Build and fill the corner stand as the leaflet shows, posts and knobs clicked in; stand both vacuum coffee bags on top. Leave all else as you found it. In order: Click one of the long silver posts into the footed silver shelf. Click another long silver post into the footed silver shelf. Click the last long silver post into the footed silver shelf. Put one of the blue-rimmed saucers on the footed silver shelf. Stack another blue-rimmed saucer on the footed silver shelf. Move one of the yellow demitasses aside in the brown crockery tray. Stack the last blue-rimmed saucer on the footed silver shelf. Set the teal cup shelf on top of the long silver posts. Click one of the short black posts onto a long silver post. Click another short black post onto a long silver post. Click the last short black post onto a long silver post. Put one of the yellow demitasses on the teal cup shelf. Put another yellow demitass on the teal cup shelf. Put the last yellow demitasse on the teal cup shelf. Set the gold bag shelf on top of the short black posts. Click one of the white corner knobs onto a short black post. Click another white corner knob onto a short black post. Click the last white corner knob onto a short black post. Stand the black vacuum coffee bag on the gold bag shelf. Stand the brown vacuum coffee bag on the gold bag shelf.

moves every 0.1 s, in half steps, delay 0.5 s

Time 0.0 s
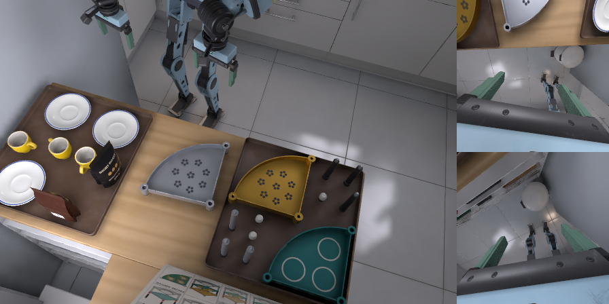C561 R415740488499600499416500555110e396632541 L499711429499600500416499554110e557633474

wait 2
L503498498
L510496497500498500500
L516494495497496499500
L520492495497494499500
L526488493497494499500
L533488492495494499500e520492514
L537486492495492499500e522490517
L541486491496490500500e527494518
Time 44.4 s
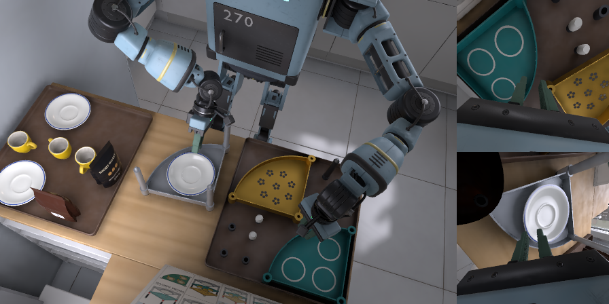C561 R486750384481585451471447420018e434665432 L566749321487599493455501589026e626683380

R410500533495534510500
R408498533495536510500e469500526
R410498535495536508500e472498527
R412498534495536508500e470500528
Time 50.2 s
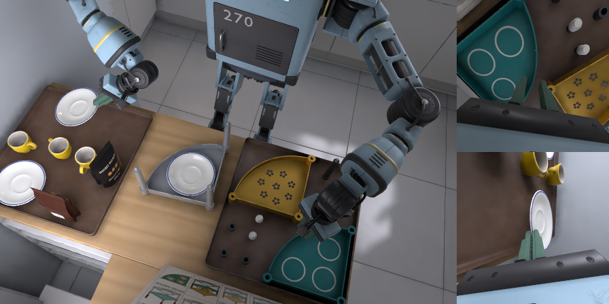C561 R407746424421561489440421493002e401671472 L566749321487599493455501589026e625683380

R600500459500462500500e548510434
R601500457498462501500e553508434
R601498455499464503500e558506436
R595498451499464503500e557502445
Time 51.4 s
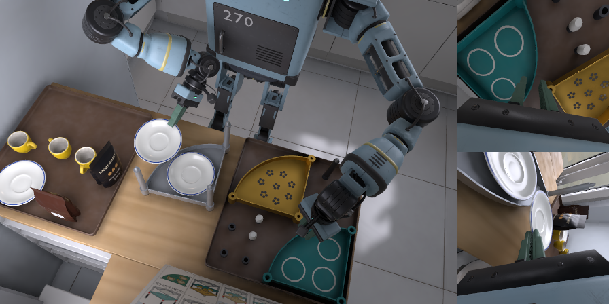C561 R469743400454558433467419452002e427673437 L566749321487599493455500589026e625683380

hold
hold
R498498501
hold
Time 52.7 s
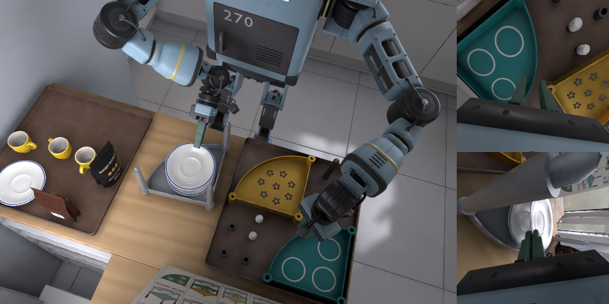C561 R488744383476556421484417446002e436671431 L566749321487599493455501589026e625683380

hold
hold
R500498500
R500498500500500500516
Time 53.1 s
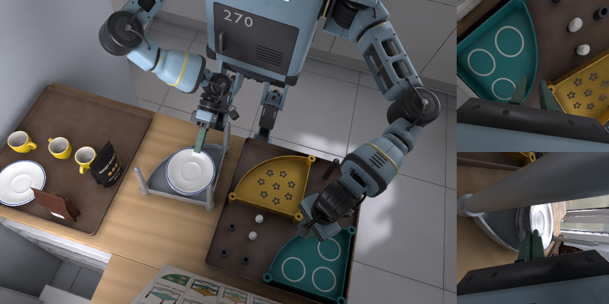C561 R488750382475555420484417447002e439675430 L566749320487599493455501589026e625682380

hold
R500500500
hold
R500502500502500499500
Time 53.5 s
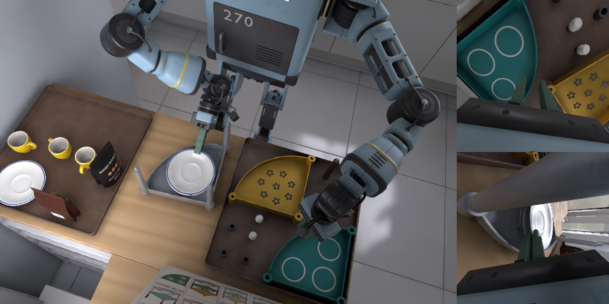C561 R488752383475555420484417447002e439677430 L566749321487599493455500589026e625683380

R500502500512500498500
R499502498523500494500
R500504500531500491500
R498504501535500490500
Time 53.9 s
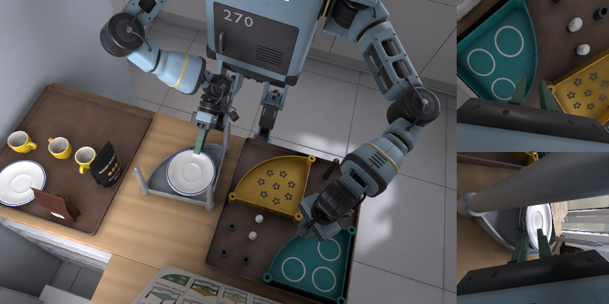C561 R488752383475555420484417447018e439677430 L566749321487599493455500589026e625683380

R501504502536498489500e485464505
R501502502536498487500
R501502504532500488500
R502500506529500492500
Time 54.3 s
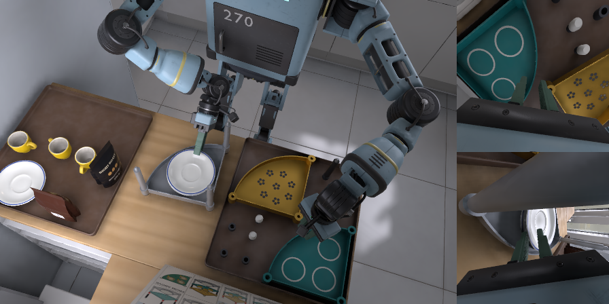C561 R488752383477565428481424438018e438675430 L566749321487599493455500589026e625683380

R504494511523500494500
R503482514517500494540
R493466517511504494540
R479452518505508496540e474460522
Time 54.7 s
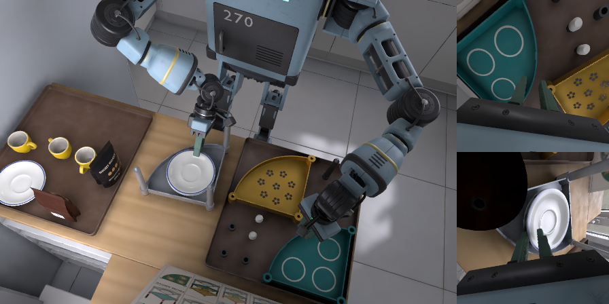C561 R488753383484583447476444420018e434668432 L566749321487599493455500589026e625683380

R449446512502516493536e455458540
R418446504500524489500e434464558
R401448502502528487500e427472569
R399446503502530487500e432474576
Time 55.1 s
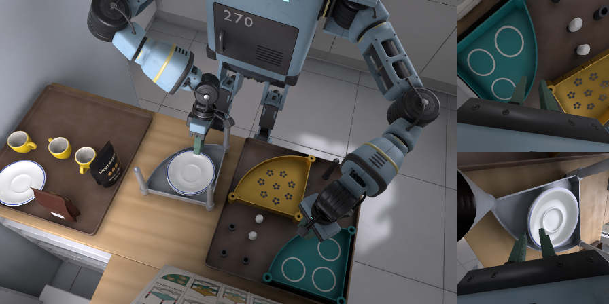C561 R489751386488591461473459413033e433664433 L566749321487599493455500589026e625683380

R401444502502530487500e443476576
R401446502502530487500e449480576
R398450501503530486500e454486572
R398454501502530487500e463492567
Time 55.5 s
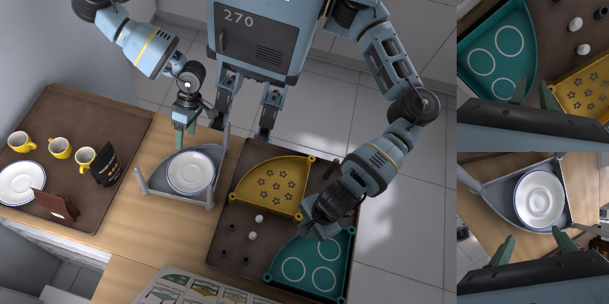C561 R476739388489592463459462417076e424656441 L566749321487599493455500589026e625683380

R394464500502530487500e467500563
R392478501502532487500e474508556
R392504501503532486500e478518546
R392522501503532486500e481522537
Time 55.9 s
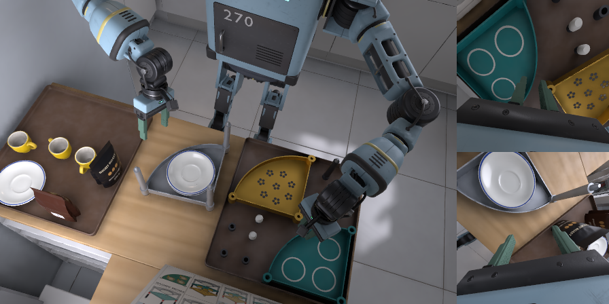C561 R454728388491594467438469428076e410651458 L566749321487599493455500589026e625683380

R392536501502532487500e484528527
R394544500502532487500e488530519
R398544501502530487500e493528511
R398546501502530487500e497530503
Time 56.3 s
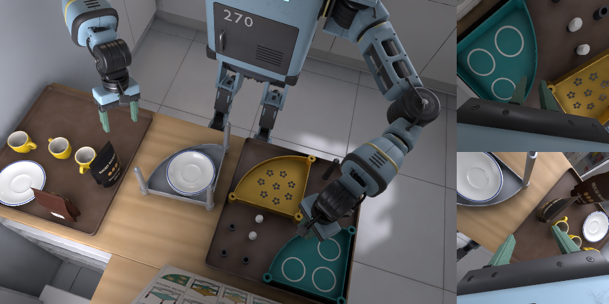C561 R431721388494595470420477444076e403651471 L566749321487599493455501589026e625683380

R396548501502530487500e499532496
R400548500500530487500e502532487
R415542499500526489500
R435528498500520494500
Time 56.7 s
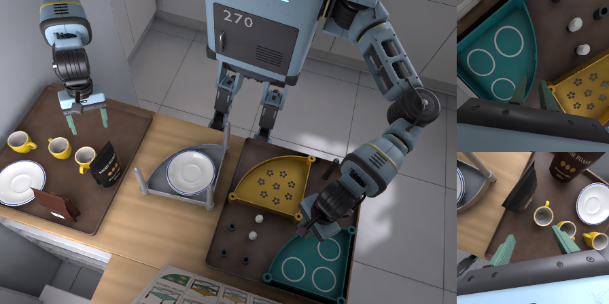C561 R408729388497596473407487464076e399657478 L566749321487599493455501589026e626683380

R466516500501512496500
hold
R498498501
hold
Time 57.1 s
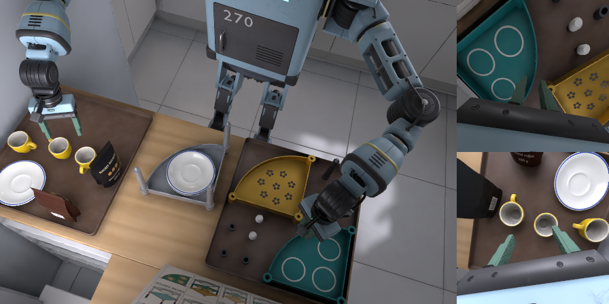C561 R387739389502597474401498486076e399664477 L566749321487599493455500589026e625683380

hold
hold
hold
R502518493
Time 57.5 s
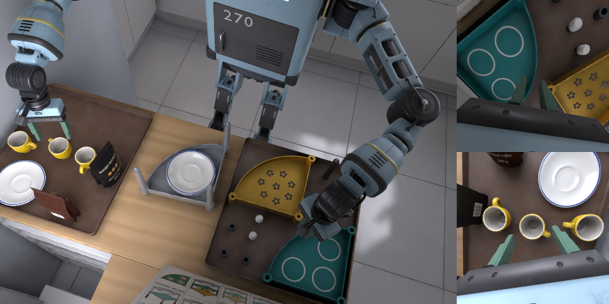C561 R380742389503596474400501493076e400667474 L566749321487599493455501589026e625683380

R502538489501502502500
R502550489
R502546489500502500500
R502544489500502500500
R503538490500502500500
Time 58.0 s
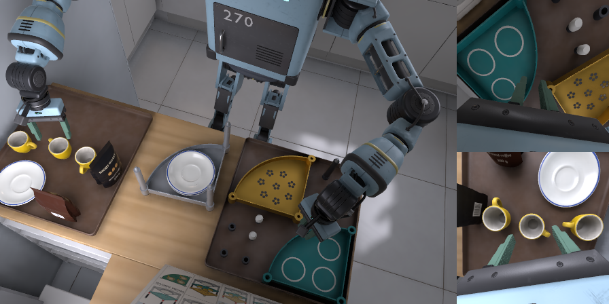C561 R380742389502596474400500493076e400667474 L566749321487599493455500589026e625683380

R502524493
hold
hold
R501500502501502502460
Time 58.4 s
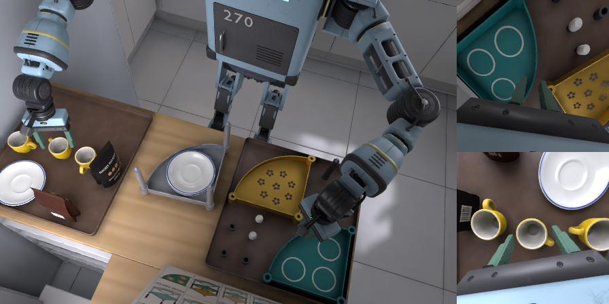C561 R381752386502597474400500494076e402672470 L566749321487599493455500589026e625683380

R500500500501502502460
R500500500500500500460
R498500501500500500460
R498500501500500500490
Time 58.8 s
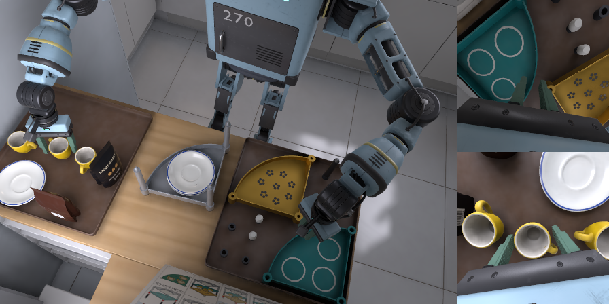C561 R381756385501597474400500495076e403675467 L566749321487599493455501589026e625683380

R500500500500500500490
R500500500500500500490
hold
hold
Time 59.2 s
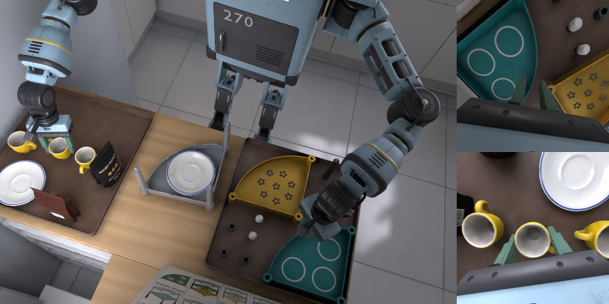C561 R381756385501597474400500496060e403675467 L566749321487599493455500589026e625683380

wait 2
R505482507e493482511
R511466517499498498500e486470526
R526470542e477468553
R545488565e473472573
R562498571
R575498560
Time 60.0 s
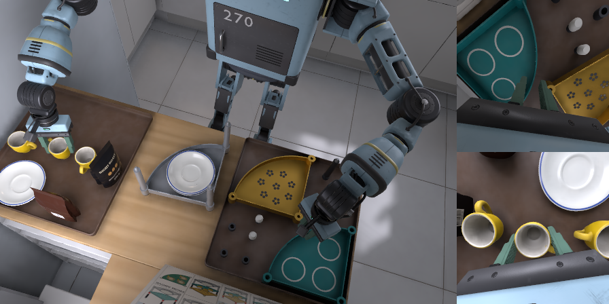C561 R381756385501597474400500496060e403675467 L566749321487599493455500589026e625683380

R587500541
R590500520500500500500
R565512508
R530524502
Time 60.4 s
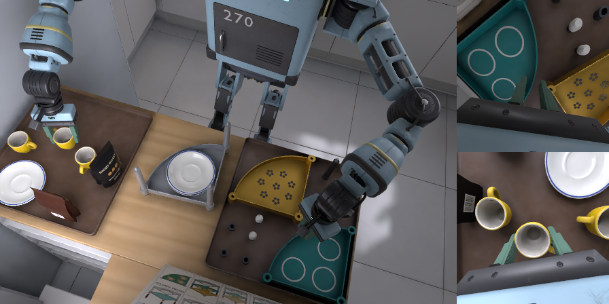C561 R386752393501597474400500495060e399669478 L566749321487599493455500589026e625683380

R511528500
R502524499e502502489
R500514500
hold
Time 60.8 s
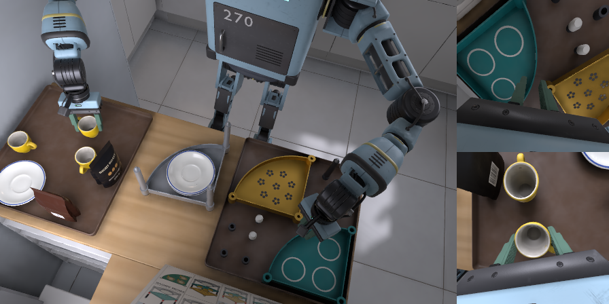C561 R404751403501596474400500495060e396667487 L566749321487599493455500589026e625683380

hold
hold
R500500500500500500500 L499494498
L499494498
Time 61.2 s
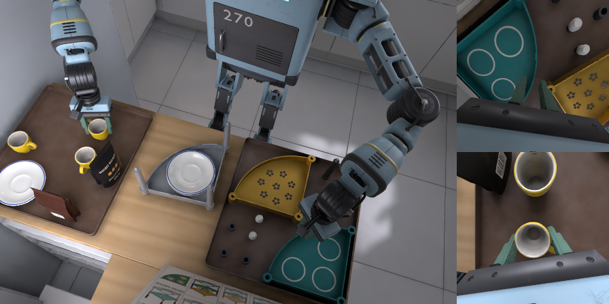C561 R408756403501596474400500495060e397668485 L565749321487599493455501589026e625683380

hold
hold
R499500498500500500510
hold
